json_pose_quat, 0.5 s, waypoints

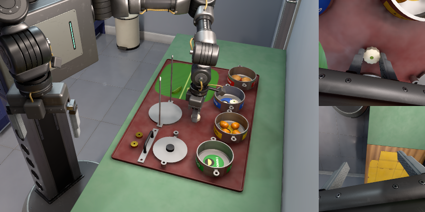R 441 -241 362, 0 0 -100, 76 65 0, 110. L 475 348 20, -1 0 -100, 33 -94 0, 34. Base. Camera 950 -485 867, -48 60 -64, 78 63 1
{"right": {"position": [0.441, -0.241, 0.362], "rotation": [0.002, 0.421, 0.907, 0.001], "gripper": 0.110}, "left": {"position": [0.475, 0.348, 0.020], "rotation": [0.001, -0.986, -0.167, 0.003], "gripper": 0.034}, "base": [0.000, 0.000, 0.000]}

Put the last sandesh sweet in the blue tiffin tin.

{"right": {"position": [0.440, -0.240, 0.362]}, "left": {"position": [0.479, 0.372, 0.078], "rotation": [0.001, -0.986, -0.167, 0.002]}}
